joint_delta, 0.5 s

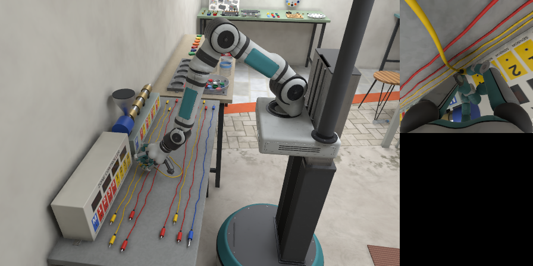R joints -20 47 117 35 -28 -13, 641 138 35, 68 -4 -73, 73 -5 68, 39, tips 0 28 100, 9 1 141, 16 22 108, -16 21 108, -13 -1 145. Torso joints 736. Base. Camera 290 1096 872, 9 -82 -56, -99 -11 0

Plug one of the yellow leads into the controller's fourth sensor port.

R503511490496499501499t500500500i485499491m500499500r500500500l519503487 B500500500
